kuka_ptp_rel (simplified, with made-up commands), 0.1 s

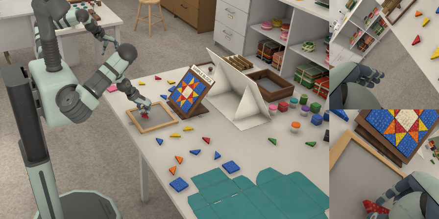R joints 122 -11 51 113 66 9 51, 445 -31 889, -1 0 -100, 91 -41 -1, 8, tips 13 24 104, 13 51 106, 5 37 57, -9 35 51. L joints 164 77 39 118 78 4 -45, 441 400 1050, -1 1 -100, -99 -17 1, 81, tips 13 10 103, 18 -89 104, 3 -89 105, -11 -90 102. Torso joints 721. Base. Camera -160 -1357 1929, 39 72 -57, 88 -48 0

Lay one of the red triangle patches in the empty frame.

R: PTP_REL {A1 -0.25, A2 -0.14, A3 -0.15, A4 -0.17, A5 -0.06, A6 0.16, A7 0.04}
R: GRIP(0.0)
